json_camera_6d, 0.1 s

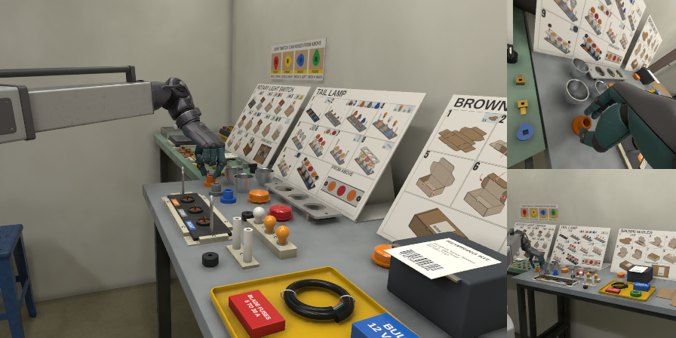R -114 7 1019, -2 97 23, 89 13 -44, 25, tips 15 26 122, 24 65 123, 6 67 123, -8 32 78, -18 32 70. Base. Camera 282, 3 -97 -23
{"arm": {"position": [-0.114, 0.007, 1.019], "rotation": [0.462, -0.197, 0.865, 0.887, 0.127, -0.444], "gripper": 0.025, "thumb": [0.015, 0.026, 0.122], "index": [0.024, 0.065, 0.123], "middle": [0.006, 0.067, 0.123], "ring": [-0.008, 0.032, 0.078], "little": [-0.018, 0.032, 0.070]}, "base": [0.000, 0.000, 0.000]}

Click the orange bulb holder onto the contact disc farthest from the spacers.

{"arm": {"position": [-0.114, 0.018, 1.021], "rotation": [0.461, -0.197, 0.865, 0.887, 0.127, -0.444], "gripper": 0.015, "thumb": [0.015, 0.031, 0.122], "index": [0.024, 0.059, 0.122], "middle": [0.006, 0.061, 0.123], "ring": [-0.008, 0.031, 0.077], "little": [-0.018, 0.032, 0.071]}, "base": [0.000, 0.000, 0.000]}
